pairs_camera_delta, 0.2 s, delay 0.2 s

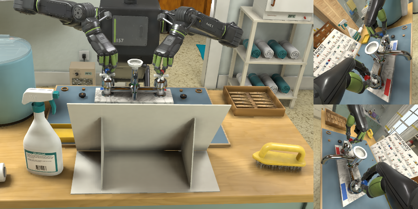R -184 -132 1400, -6 86 50, 77 36 -53, 9, tips 16 35 124, 23 58 125, 6 60 125, -10 40 63, -21 39 57. L 19 -129 1423, -7 86 50, 62 -36 70, 9, tips 15 -35 124, 24 -59 125, 6 -60 125, -10 -40 63, -21 -39 57. Base. Camera 744, 7 -86 -50

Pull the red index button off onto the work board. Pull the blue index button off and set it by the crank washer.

R: position x=+0 y=-6 z=-3 rotation rx=-0.2 ry=+0.1 rz=-0.1 grip=-9 thumb thumb_x=+4 thumb_y=+33 thumb_z=-16 index index_x=-2 index_y=-16 index_z=-7 middle middle_x=-1 middle_y=-18 middle_z=-9 ring ring_x=+0 ring_y=+0 ring_z=-4 little little_x=+1 little_y=+1 little_z=-3 | L: position x=+0 y=-6 z=-2 rotation rx=-0.2 ry=+0.0 rz=+0.0 grip=-9 thumb thumb_x=+4 thumb_y=-32 thumb_z=-16 index index_x=-4 index_y=+18 index_z=-8 middle middle_x=-1 middle_y=+17 middle_z=-9 ring ring_x=+0 ring_y=+0 ring_z=-4 little little_x=+0 little_y=-1 little_z=-3 | base forward=+0 left=+0 turn_left=+0.0
